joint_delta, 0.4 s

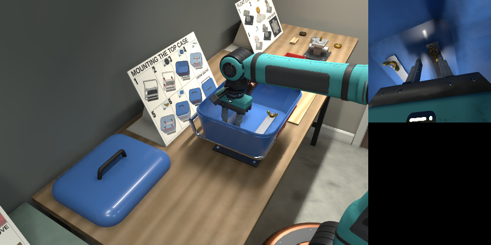R joints 9 -16 116 0 80 89, 488 -66 102, 0 1 -100, 99 -14 0, 40. Camera 164 787 786, 41 -69 -60, -86 -51 0

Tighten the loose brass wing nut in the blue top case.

R465472521498507535499
